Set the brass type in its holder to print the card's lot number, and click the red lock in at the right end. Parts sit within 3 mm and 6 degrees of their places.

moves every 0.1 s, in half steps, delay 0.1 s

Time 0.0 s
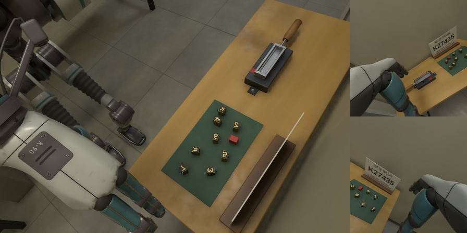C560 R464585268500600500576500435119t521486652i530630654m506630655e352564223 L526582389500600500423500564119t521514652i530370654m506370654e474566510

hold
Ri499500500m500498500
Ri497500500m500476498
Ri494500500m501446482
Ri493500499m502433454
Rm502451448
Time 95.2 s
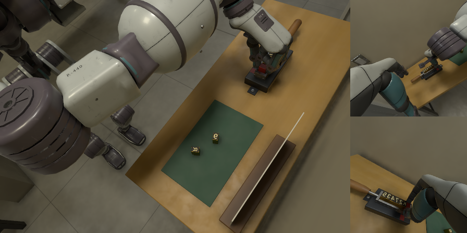C560 R539627349502600497571496429006t521540653i524576655m509556579e437569287 L532582409500600500423500564119t521514652i530372654m506370654e456559521

Rt501505498
Rm500500502
R500498500
hold
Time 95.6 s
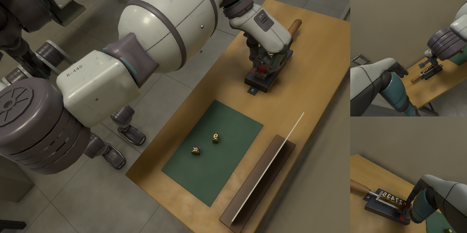C560 R539627349502600497571496429006t521539653i524575655m509555581e437569287 L532582409500600500423500564119t521514652i530372654m506370654e456559521

hold
Rt500505499m500500501
hold
hold
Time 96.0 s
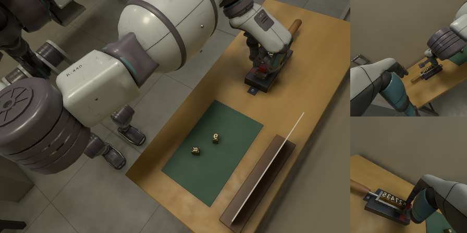C560 R539627349503600497571496429006t521539653i524575655m509555582e437569287 L532582409500600500423500564119t521514652i530372654m506370654e456559521

R500488500t501509498i501491498
R500476500t502514496i502487496m500500499
R500470500t502515496i502486496m500500498
R498474500m500500497
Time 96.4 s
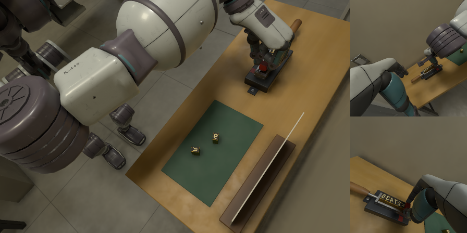C560 R539624349503600497571496429005t521540653i524575655m509555582e437568287 L532582409500600500423500564119t521514652i530372654m506370654e456559521

R498482500
R498492498i502486495
Rm500501499
hold
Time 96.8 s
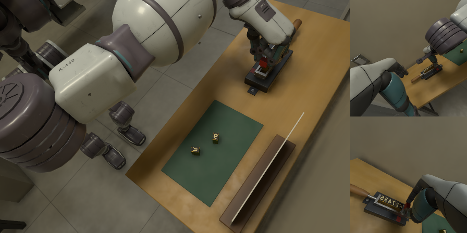C560 R539621349502600497571496429005t521540653i524575655m509555580e436566287 L532582409500600500423500564119t521514652i530372654m506370654e456559521

hold
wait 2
R498508502502500498500
R496514502e498502494
R498516504502500498500
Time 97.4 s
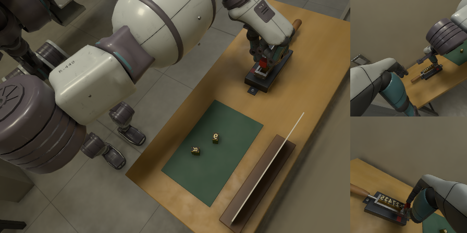C560 R538622349503600498571496429005t521540653i524575655m509556579e436567287 L532582409500600500423500564119t521514652i530372654m506370654e456559521

R500510504
R500512504
R500512502
R502510500
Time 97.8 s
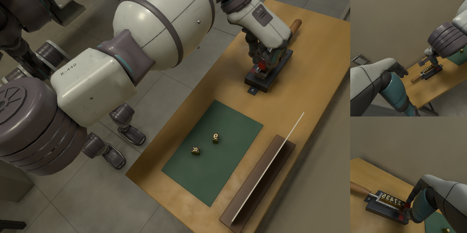C560 R538624350504600499571496429005t521540653i524575655m509556579e436568286 L532582409500600500423500564119t521514652i530372654m506370654e456559521

R502508498
R504506496
R504506496
R502506498
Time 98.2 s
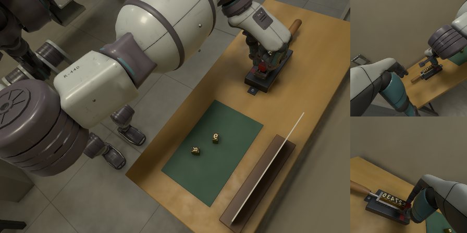C560 R539626349504600499571496429005t521540653i524575655m509556579e436569286 L532582409500600500423500564119t521514652i530372654m506370654e456559521

R498506500
hold
hold
hold
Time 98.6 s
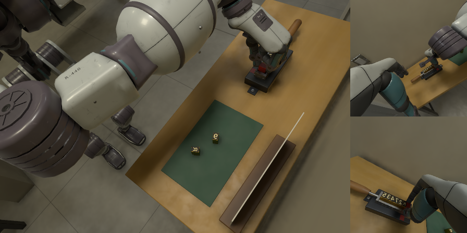C560 R539627349504600499570496429005t521540653i524575655m509556579e436569286 L532582409500600500423500564119t521514652i530372654m506370654e456559521

Rt502525491i504475490m500499501
R500504500500502500500t505539483i508461481
R500508500500504500500t506545478i509456476
R500512500500506500500
R500518500i509455476m500501499
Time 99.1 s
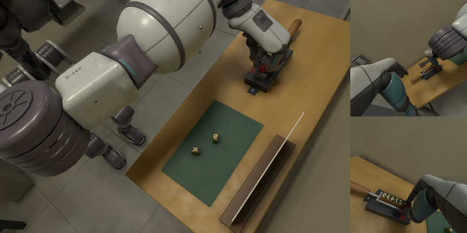C560 R539627349504600499570496428003t520542652i524575655m509555580e437570287 L532582409500600500423500564119t521514652i530372654m506370654e456559521

R500524500i509455475
R500528500
R500532500
R500534500
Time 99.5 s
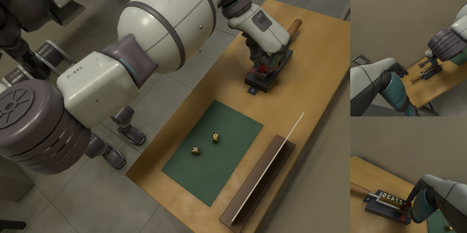C560 R539627350505600498568495427002t519544651i524576655m509556579e437570287 L532582409500600500423500564119t521514652i530372654m506370654e456559521

R500530498
R500522498e500498500
R500512498t508538481e500498500
R500504498e500498500
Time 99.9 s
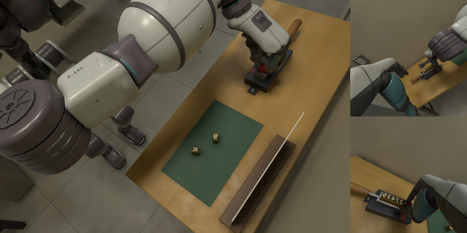C560 R539628350505600498568496427001t519546650i524578655m509556579e437570287 L532582409500600500423500564119t521514652i530372654m506370654e456559521

R500500498
R500500498
hold
hold
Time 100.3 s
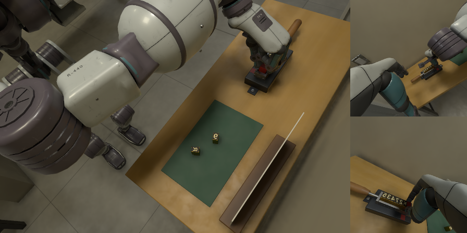C560 R539627350504600498568496427001t519546651i524578655m509556579e437569287 L532582409500600500423500564119t521514652i530372654m506370654e456559521

hold
R500502500t508534485i508457479m500500499
R500504500t505524491i505469488
Rt502509497i502489497m499500500
Rt500501500i499501500m500500501
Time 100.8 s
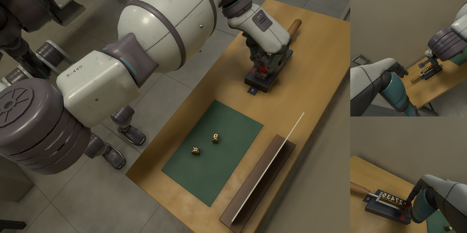C560 R539627349504600498568496427002t519545651i525577655m509556578e437569287 L532582409500600500423500564119t521514652i530372654m506370654e456559521

Rt500500499i498501500
Ri498501500
Rt500499500
Rt500498500i499502499
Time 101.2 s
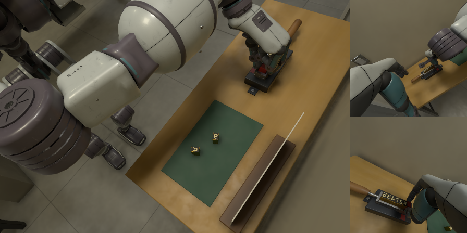C560 R539628349504600498568496427005t518543651i524580656m509556579e437570287 L532582409500600500423500564119t521514652i530372654m506370654e456559521

Rt501493501i499504499m500499504
Rt503491502m500499507
Rt503493502i500501500m499500507
Ri500498500m499500507
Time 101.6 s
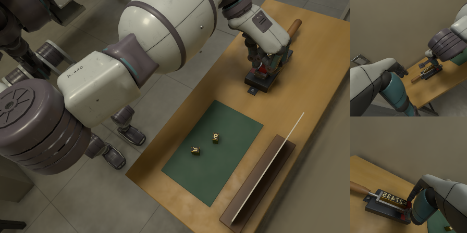C560 R539628349504600498568496427012t519538652i523584655m509555583e437570287 L532582409500600500423500564119t521514652i530372654m506370654e456559521

Rm500500503
Rm500500503
R500498498500496502500m500500503
R500498498500494502500
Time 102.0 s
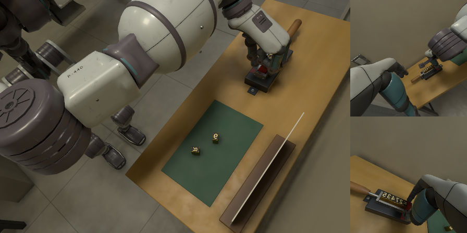C560 R539628349504600498568496427015t521534653i523582655m509555589e437570287 L532582409500600500423500564119t521514652i530372654m506370654e456559521

R500498498500496502500m500500502
Rm500500502
Rm500499502
R500500500
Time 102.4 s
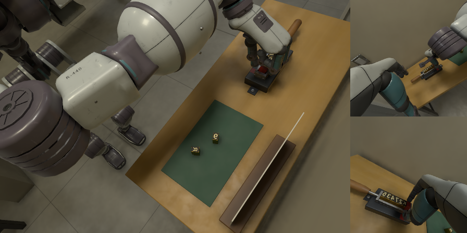C560 R539628349503600499570497429015t521534653i523582655m509555592e437570287 L532582409500600500423500564119t521514652i530372654m506370654e456559521

hold
hold
R502500498504500506500
R506500496511500513500
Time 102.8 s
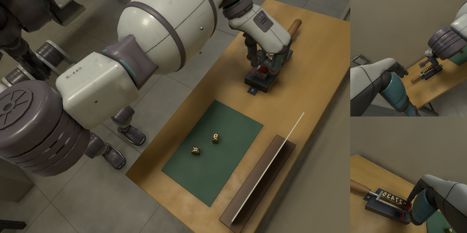C560 R539627349503600499570497429014t521534653i523582655m509554593e437570287 L532582409500600500423500564119t521514652i530372654m506370654e456559521

R506502494513500517500
R506502494513500517500
R506500494513500517500
R506500496513500515500
